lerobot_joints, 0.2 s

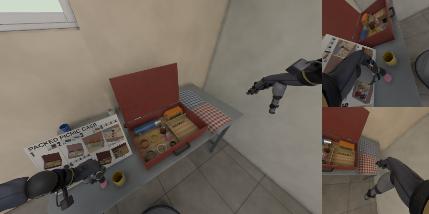R joints 39 71 2 116 75 -102 24, 449 -414 469, 0 0 -100, 100 0 0, 96, tips 15 -12 123, 21 106 124, 4 106 125, -13 107 122, -28 104 102. L joints 38 92 -85 133 33 -22 33, 311 289 131, -2 -1 -100, -79 61 1, 13, tips 15 -28 124, 15 -67 125, 7 -44 63, -10 -42 56, -22 -42 51. Torso joints 814. Base. Head -3 42. Camera 134 -4 733, 75 -4 -67, -5 -100 0
{"right_j1.pos": 39.3, "right_j2.pos": 71.2, "right_j3.pos": 2.1, "right_j4.pos": 116.1, "right_j5.pos": 74.8, "right_j6.pos": -101.9, "right_j7.pos": 24.5, "right_grip.pos": 100, "right_thumb_x.pos": 14.9, "right_thumb_y.pos": -12.1, "right_thumb_z.pos": 123.1, "right_index_x.pos": 21.1, "right_index_y.pos": 105.7, "right_index_z.pos": 124.2, "right_middle_x.pos": 3.9, "right_middle_y.pos": 106.3, "right_middle_z.pos": 125.3, "right_ring_x.pos": -12.5, "right_ring_y.pos": 106.7, "right_ring_z.pos": 121.6, "right_little_x.pos": -28.2, "right_little_y.pos": 104.4, "right_little_z.pos": 102.2, "left_j1.pos": 37.7, "left_j2.pos": 92.1, "left_j3.pos": -85.2, "left_j4.pos": 133.1, "left_j5.pos": 33.4, "left_j6.pos": -21.7, "left_j7.pos": 32.5, "left_grip.pos": 13, "left_thumb_x.pos": 15.2, "left_thumb_y.pos": -27.7, "left_thumb_z.pos": 124.1, "left_index_x.pos": 14.8, "left_index_y.pos": -66.5, "left_index_z.pos": 125.0, "left_middle_x.pos": 6.7, "left_middle_y.pos": -44.4, "left_middle_z.pos": 62.9, "left_ring_x.pos": -10.0, "left_ring_y.pos": -42.1, "left_ring_z.pos": 56.2, "left_little_x.pos": -21.8, "left_little_y.pos": -41.6, "left_little_z.pos": 51.1, "t1.pos": 814.0, "forward.pos": 0.0, "left.pos": 0.0, "turn_left.pos": 0.0, "pan.pos": -2.8, "tilt.pos": 41.7}

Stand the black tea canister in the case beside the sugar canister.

{"right_j1.pos": 39.3, "right_j2.pos": 71.2, "right_j3.pos": 2.0, "right_j4.pos": 116.0, "right_j5.pos": 74.7, "right_j6.pos": -101.9, "right_j7.pos": 24.4, "right_grip.pos": 100, "right_thumb_x.pos": 14.9, "right_thumb_y.pos": -12.0, "right_thumb_z.pos": 123.1, "right_index_x.pos": 21.1, "right_index_y.pos": 105.6, "right_index_z.pos": 124.3, "right_middle_x.pos": 3.9, "right_middle_y.pos": 106.3, "right_middle_z.pos": 125.3, "right_ring_x.pos": -12.6, "right_ring_y.pos": 106.7, "right_ring_z.pos": 121.6, "right_little_x.pos": -28.2, "right_little_y.pos": 104.3, "right_little_z.pos": 102.2, "left_j1.pos": 41.7, "left_j2.pos": 85.7, "left_j3.pos": -79.7, "left_j4.pos": 133.0, "left_j5.pos": 44.9, "left_j6.pos": -31.0, "left_j7.pos": 26.8, "left_grip.pos": 0, "left_thumb_x.pos": 17.1, "left_thumb_y.pos": -48.0, "left_thumb_z.pos": 118.1, "left_index_x.pos": 17.8, "left_index_y.pos": -46.5, "left_index_z.pos": 118.8, "left_middle_x.pos": 6.7, "left_middle_y.pos": -44.5, "left_middle_z.pos": 63.0, "left_ring_x.pos": -10.6, "left_ring_y.pos": -42.6, "left_ring_z.pos": 55.7, "left_little_x.pos": -21.3, "left_little_y.pos": -41.1, "left_little_z.pos": 51.3, "t1.pos": 814.0, "forward.pos": 0.0, "left.pos": 0.0, "turn_left.pos": 0.0, "pan.pos": -2.8, "tilt.pos": 41.7}
